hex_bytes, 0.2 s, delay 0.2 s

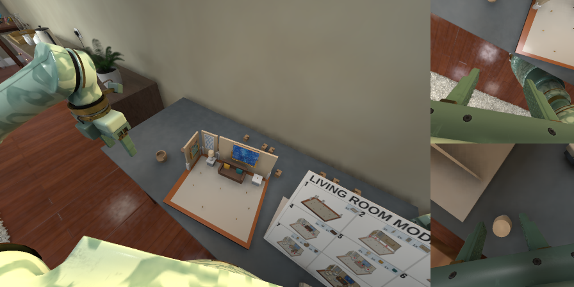R 631 606 86, -29 96 -7, -19 2 98, 53. L -264 329 276, 0 100 0, 92 1 -40, 70. Base. Head 12 49. Camera 650, 0 75 66, 100 0 0

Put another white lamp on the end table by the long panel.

800800800800800800D0C8008008008008008005C8800800800800800
